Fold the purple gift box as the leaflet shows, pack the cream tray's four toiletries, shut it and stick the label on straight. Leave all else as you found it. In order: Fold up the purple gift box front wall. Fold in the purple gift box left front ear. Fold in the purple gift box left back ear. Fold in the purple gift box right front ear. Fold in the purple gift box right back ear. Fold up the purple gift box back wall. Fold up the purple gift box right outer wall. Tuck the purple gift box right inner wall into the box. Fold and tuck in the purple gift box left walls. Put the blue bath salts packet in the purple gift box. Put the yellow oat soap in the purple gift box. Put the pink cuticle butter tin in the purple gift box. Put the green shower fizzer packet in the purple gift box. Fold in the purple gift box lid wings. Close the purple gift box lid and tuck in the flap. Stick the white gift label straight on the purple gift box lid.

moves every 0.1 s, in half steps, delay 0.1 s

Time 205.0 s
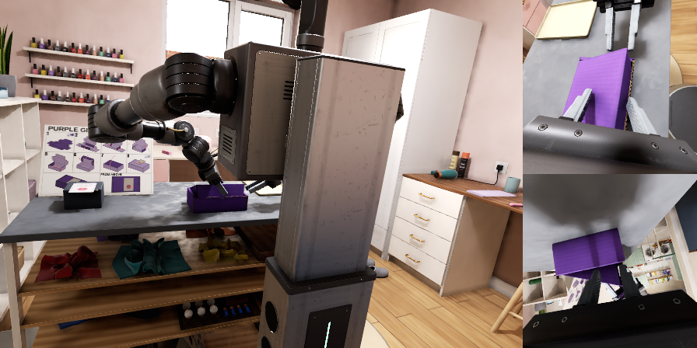C513 R494586556418547467538500407033e604524559 L467588545545578544536530412063e388527480

R544464520 L508510490466500488500
L507512492468500489505
L504518495474500491500
L501520496481500493500
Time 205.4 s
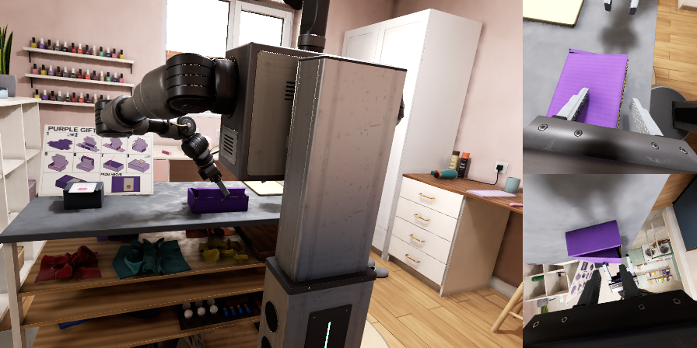C513 R502579559418547467538500407033e609521558 L469589542552581527538507408074e391525484

L503524497488500498500
R501504503 L504524495
hold
L501510503498502499503
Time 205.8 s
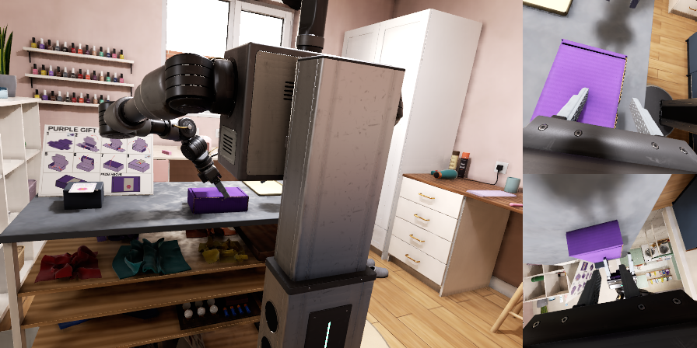C513 R502579559418547467538500407033e609521558 L469592541553582522538500407074e392526484

hold
L502508505500500500500
hold
hold
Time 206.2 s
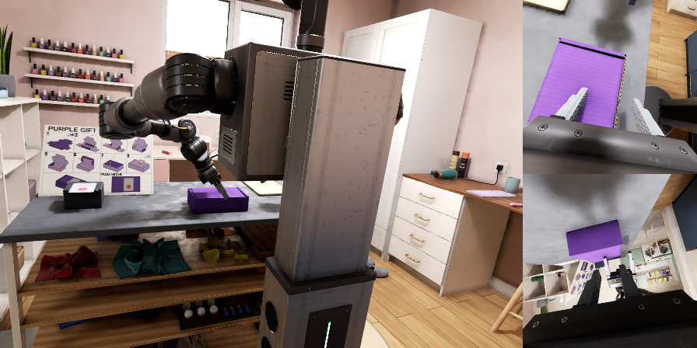C513 R502579559418547467538500407033e609521558 L469592540554582521537500407077e392527484

L489468502501500503500
L472438496503500503500
L439448487510498508500e438450447
L413486476515498512500e429466420
